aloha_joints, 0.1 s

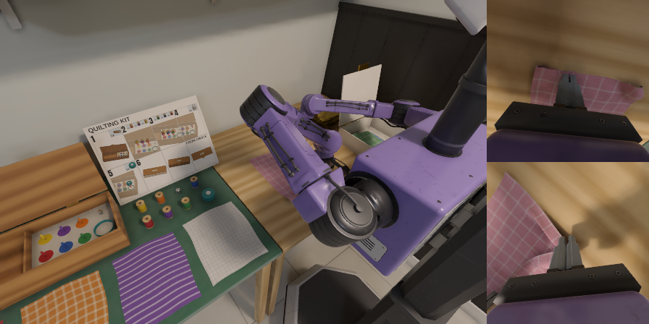R joints 65 37 108 89 -83 -81 -159, 586 -94 39, 21 33 -92, 77 -64 -5, 6. L joints 113 3 55 112 -62 -59 113, 339 -36 14, 0 -2 -100, -1 100 -2, 2. Torso joints 692. Base. Camera -65 541 717, 64 -38 -67, -53 -85 -2
[1.973, 0.044, 0.958, 1.948, -1.076, -1.029, 1.980, 0.02, 1.134, 0.639, 1.883, 1.548, -1.449, -1.417, -2.766, 0.06, 0.692, 0.000, 0.000, 0.000]

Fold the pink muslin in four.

[1.997, 0.046, 0.973, 1.954, -1.036, -1.055, 1.977, 0.03, 1.134, 0.640, 1.883, 1.549, -1.448, -1.417, -2.766, 0.05, 0.692, 0.000, 0.000, 0.000]
